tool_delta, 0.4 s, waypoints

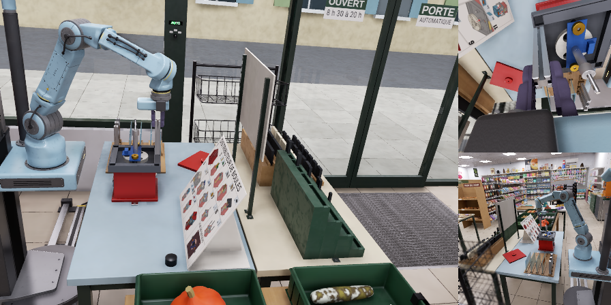R -194 511 1307, 1 100 0, -98 1 -18, 17. Base. Camera 1625, 4 42 91, 100 -9 0

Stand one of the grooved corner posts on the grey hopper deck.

R505500536500501501483
